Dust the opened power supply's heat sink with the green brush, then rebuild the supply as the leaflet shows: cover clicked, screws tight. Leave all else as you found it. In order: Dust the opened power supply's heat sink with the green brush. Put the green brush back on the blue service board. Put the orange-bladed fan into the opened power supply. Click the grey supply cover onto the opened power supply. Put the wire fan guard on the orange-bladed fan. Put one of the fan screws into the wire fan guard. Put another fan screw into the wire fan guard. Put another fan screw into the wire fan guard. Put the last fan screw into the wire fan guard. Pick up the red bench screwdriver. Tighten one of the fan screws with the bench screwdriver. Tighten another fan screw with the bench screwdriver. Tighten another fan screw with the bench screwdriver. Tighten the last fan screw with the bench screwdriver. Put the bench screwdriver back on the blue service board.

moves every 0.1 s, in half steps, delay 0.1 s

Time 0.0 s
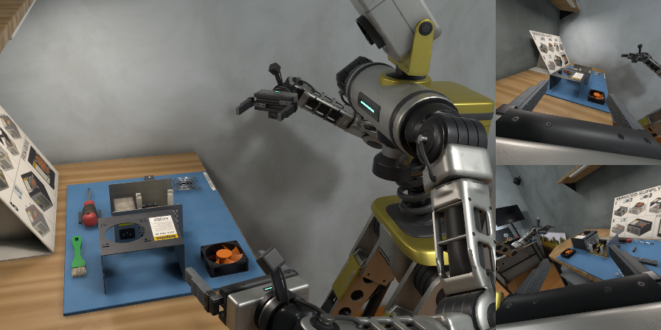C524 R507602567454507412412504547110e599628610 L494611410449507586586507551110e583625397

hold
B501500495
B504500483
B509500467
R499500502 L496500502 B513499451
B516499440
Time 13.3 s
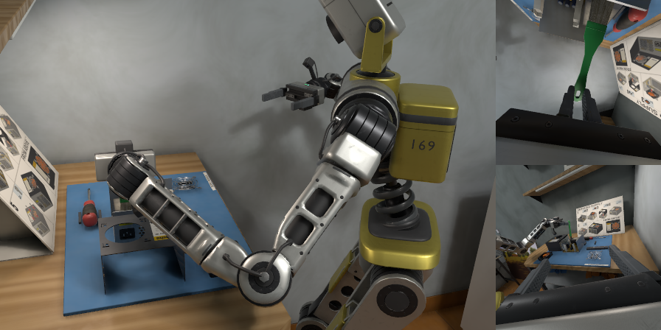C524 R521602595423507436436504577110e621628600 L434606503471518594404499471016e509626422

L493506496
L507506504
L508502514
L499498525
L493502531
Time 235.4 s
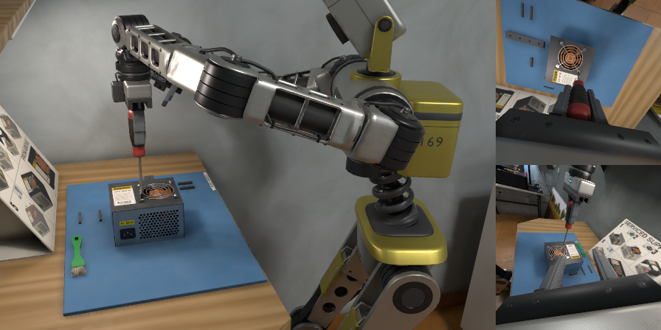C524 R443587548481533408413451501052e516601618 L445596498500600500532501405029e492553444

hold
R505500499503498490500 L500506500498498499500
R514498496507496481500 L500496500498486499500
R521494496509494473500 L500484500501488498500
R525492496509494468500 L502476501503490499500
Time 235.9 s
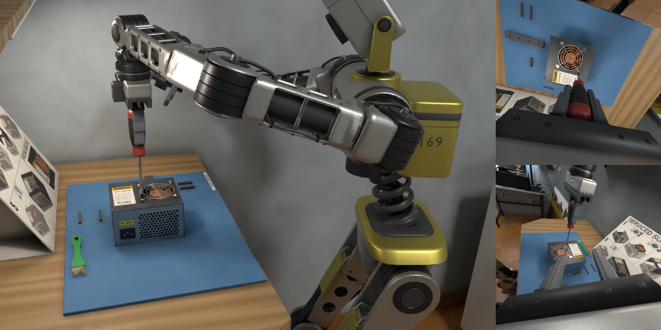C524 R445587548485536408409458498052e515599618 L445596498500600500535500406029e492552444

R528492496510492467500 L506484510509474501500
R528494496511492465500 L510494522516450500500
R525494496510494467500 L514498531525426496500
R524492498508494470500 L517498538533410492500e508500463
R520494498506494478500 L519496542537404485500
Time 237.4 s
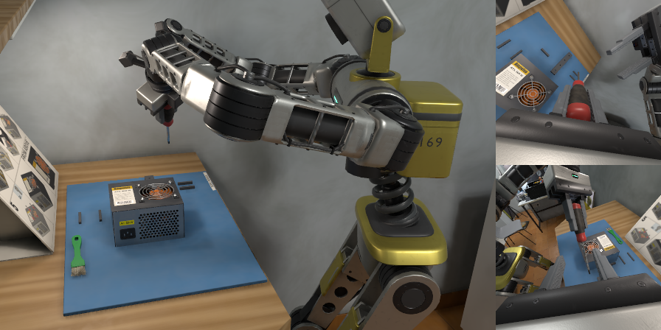C524 R455584547512549414401500486052e509591614 L456590523491575565564454562029e498555425

L508496518521462461500
L504498509512480477500
hold
hold
hold
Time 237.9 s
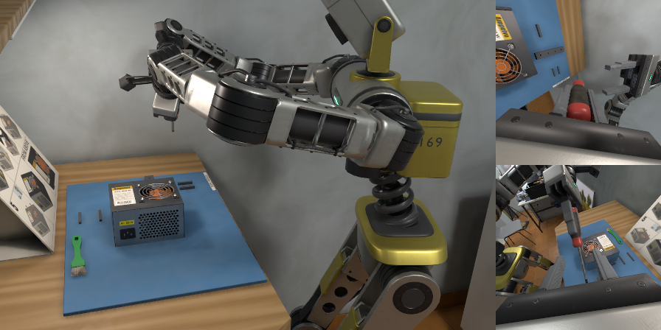C524 R455584547512549414401500486052e509591614 L458589528489564576516426565029e498555423

hold
L500500500500498500500
hold
hold
hold
R503512476501498498500
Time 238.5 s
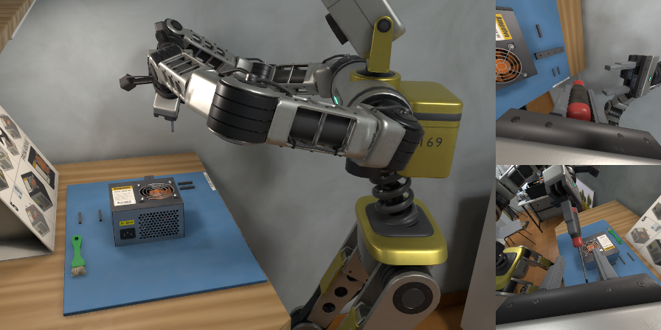C524 R455584547512549414401500486052e509591614 L458589528489564576515426565029e499555423

R505524452502496497500
R509532438502496497500
R511534439
R509530450
R505522464
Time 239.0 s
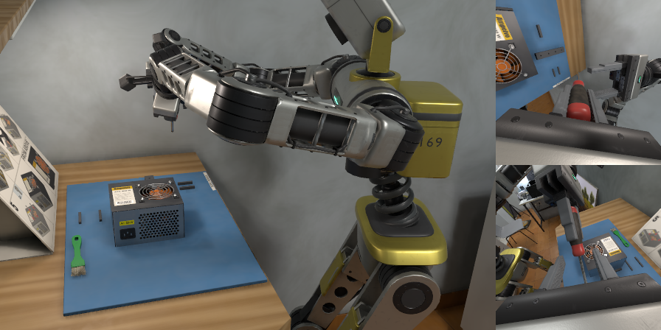C524 R457590535515550415401502484052e507595611 L458589528489564576515426565029e499555423

R502512480
hold
R500500500500498500500
R502500501500498500460
R500500500500500500460
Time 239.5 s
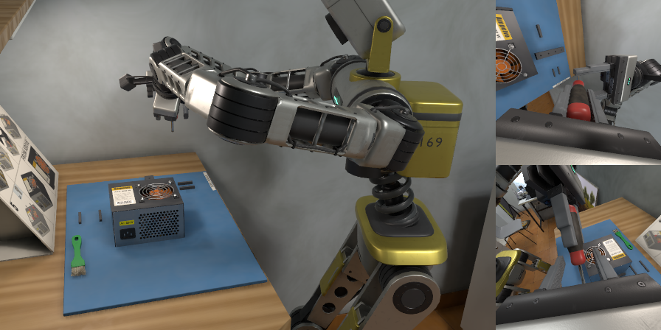C524 R458593530515550415401502484052e506597609 L458589528489564576515426565029e499555423

R500500500500500500469
hold
hold
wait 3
L500500500500500500523
hold
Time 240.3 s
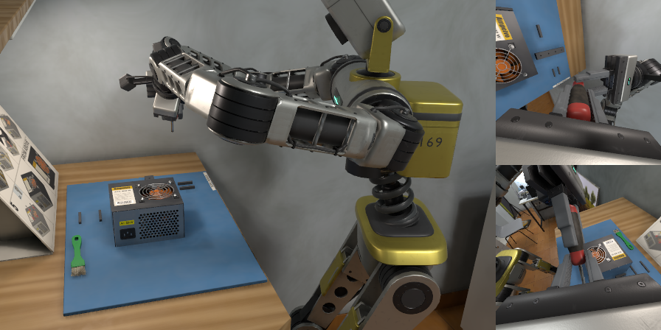C524 R458593530515550415401502483025e506597609 L458589528489564576515426565031e499555423

hold
hold
L503490488
L505470464
L508450444
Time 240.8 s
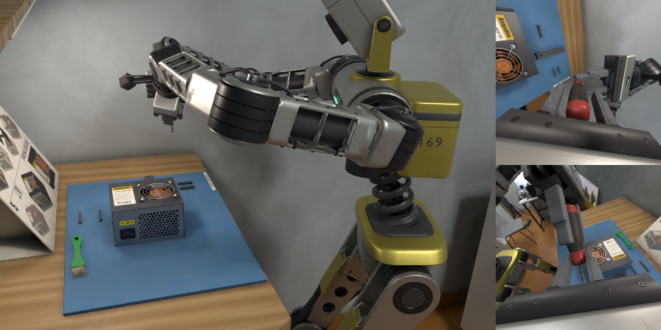C524 R458593530515550415401502483025e506597609 L458587526489564576515426565052e499555422

L510442432
L510446436e533486459
L508458451
L504474470
L501490487
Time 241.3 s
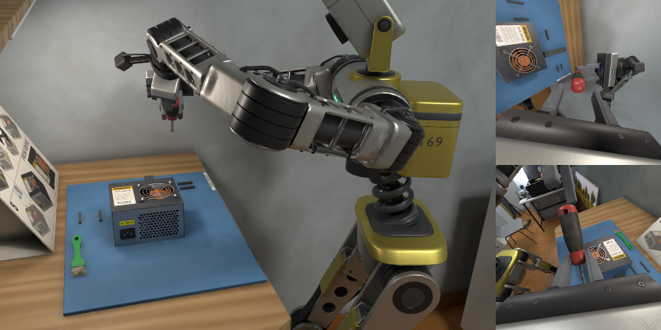C524 R458593530515550415401502483025e506596609 L460575511488564576515426565052e507552411

hold
hold
B500500501
B500500508
L500500500 B500500521
B500500536
